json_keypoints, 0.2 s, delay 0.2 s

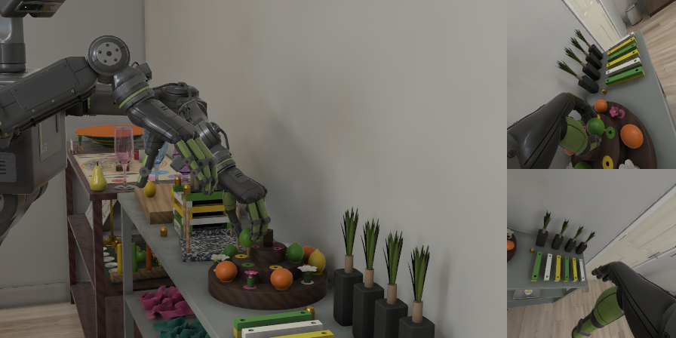R 433 -454 318, 0 0 -100, 98 -22 0, 96, tips 15 -12 123, 21 106 124, 4 106 125, -13 107 122, -28 104 102. L 537 -106 136, 13 4 -99, -78 62 -8, 27, tips 14 -26 124, 24 -68 125, 6 -68 125, -11 -43 56, -22 -41 51. Base. Camera 584 -1655 580, -2 98 -19, 100 2 1
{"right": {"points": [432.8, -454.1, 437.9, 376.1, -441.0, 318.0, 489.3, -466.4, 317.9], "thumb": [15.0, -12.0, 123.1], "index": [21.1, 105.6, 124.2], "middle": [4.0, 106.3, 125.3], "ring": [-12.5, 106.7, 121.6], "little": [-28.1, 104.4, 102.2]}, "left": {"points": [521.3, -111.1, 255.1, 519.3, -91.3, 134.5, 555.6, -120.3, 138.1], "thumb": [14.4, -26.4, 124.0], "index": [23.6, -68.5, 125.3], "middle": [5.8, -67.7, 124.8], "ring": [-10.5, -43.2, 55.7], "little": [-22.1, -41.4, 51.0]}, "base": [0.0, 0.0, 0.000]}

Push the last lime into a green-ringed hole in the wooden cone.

{"right": {"points": [432.6, -453.9, 438.0, 376.1, -440.9, 318.0, 489.3, -466.3, 318.0]}, "left": {"points": [520.9, -110.7, 244.2, 524.6, -95.4, 124.2, 549.5, -115.3, 126.7], "thumb": [16.6, -54.5, 114.1], "index": [21.6, -54.2, 121.3], "middle": [5.5, -54.0, 119.1], "ring": [-10.8, -43.5, 55.4], "little": [-21.5, -41.1, 51.5]}, "base": [0.0, 0.1, 0.000]}
